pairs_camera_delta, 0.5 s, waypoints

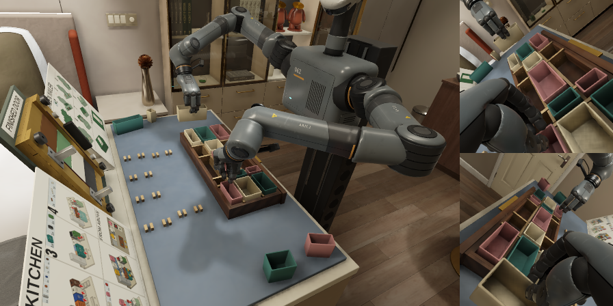R -149 -179 1118, -7 83 55, 42 53 -74, 0, tips 17 40 123, 24 55 124, 6 53 124, -14 43 56. L -2 71 830, -6 82 57, 41 54 -74, 6, tips 17 -35 124, 24 -57 124, 6 -58 124, -14 -43 57. Base. Camera 632, 7 -82 -56

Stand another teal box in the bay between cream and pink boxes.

R: position x=+77 y=+46 z=-60 rotation rx=+2.6 ry=-28.6 rz=-19.1 thumb thumb_x=+1 thumb_y=+15 thumb_z=-5 index index_x=-1 index_y=-8 index_z=-3 middle middle_x=+0 middle_y=-7 middle_z=-4 ring ring_x=+0 ring_y=+0 ring_z=+0 | L: position x=+90 y=+97 z=-140 rotation rx=+0.0 ry=+8.2 rz=+6.6 grip=+10 thumb thumb_x=+0 thumb_y=+5 thumb_z=+0 index index_x=+1 index_y=-5 index_z=+0 middle middle_x=+0 middle_y=-4 middle_z=+0 ring ring_x=+0 ring_y=+2 ring_z=+10 | base forward=+0 left=+0 turn_left=+0.0
